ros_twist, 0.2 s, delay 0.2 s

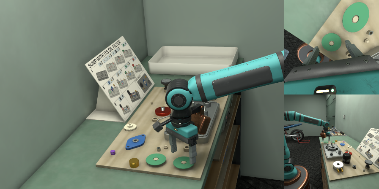R 575 54 55, 0 0 -100, 76 -66 0, 86. Camera 385 1150 788, 25 -88 -41, -97 -23 -10

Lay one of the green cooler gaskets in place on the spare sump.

twist: {linear: {x: 0.004, y: 0.001, z: -0.029}, angular: {x: 0.00, y: 0.00, z: 0.00}}
gripper: {position: 0.086}
